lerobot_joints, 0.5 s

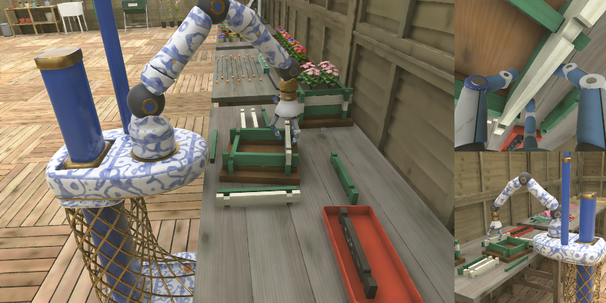R joints -23 38 -6 99 4 42 24, 520 149 108, 1 -2 -100, 99 -14 2, 62, tips 0 -28 146, 39 23 147, -38 22 147. Torso joints 588. Base. Camera 321 -915 661, -2 87 -49, 100 0 -5
{"j1.pos": -23.5, "j2.pos": 37.9, "j3.pos": -6.4, "j4.pos": 99.5, "j5.pos": 3.7, "j6.pos": 42.4, "j7.pos": 23.7, "grip.pos": 44, "thumb_x.pos": 0.0, "thumb_y.pos": -28.4, "thumb_z.pos": 146.3, "index_x.pos": 38.6, "index_y.pos": 22.6, "index_z.pos": 146.9, "middle_x.pos": -38.4, "middle_y.pos": 22.4, "middle_z.pos": 146.8, "t1.pos": 588.1, "forward.pos": 0.0, "left.pos": 0.0, "turn_left.pos": 0.0}

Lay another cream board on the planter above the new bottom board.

{"j1.pos": -24.3, "j2.pos": 34.8, "j3.pos": -6.7, "j4.pos": 99.0, "j5.pos": 3.3, "j6.pos": 46.0, "j7.pos": 24.5, "grip.pos": 44, "thumb_x.pos": 0.0, "thumb_y.pos": -28.6, "thumb_z.pos": 146.3, "index_x.pos": 38.5, "index_y.pos": 22.5, "index_z.pos": 146.5, "middle_x.pos": -38.5, "middle_y.pos": 22.2, "middle_z.pos": 146.5, "t1.pos": 588.1, "forward.pos": -0.1, "left.pos": 0.0, "turn_left.pos": 0.0}
